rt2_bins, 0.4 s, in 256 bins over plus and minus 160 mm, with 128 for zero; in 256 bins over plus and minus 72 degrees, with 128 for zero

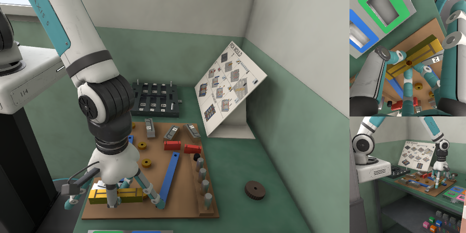R 476 -230 76, 0 0 -100, -14 99 0, 19, tips 0 -18 145, 99 -32 141, 10 14 145, -9 14 145, -98 -32 141. Base. Camera 601 -517 502, -3 83 -56, 99 9 8

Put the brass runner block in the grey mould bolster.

0 128 179 148 128 129 128 248 128 129 128 128 128 128 128 128 128 126 128 129 128 128 128 128 128 128
